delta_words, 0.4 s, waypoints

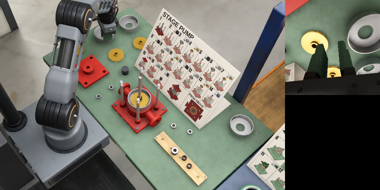R -140 1164 1044, -8 100 -3, -39 0 92, 22. Base. Camera 1254, 2 85 53, 100 -2 0

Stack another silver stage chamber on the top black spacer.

R left 8 down 31 away 37 tipnear 1 cw 2 tipleft 2
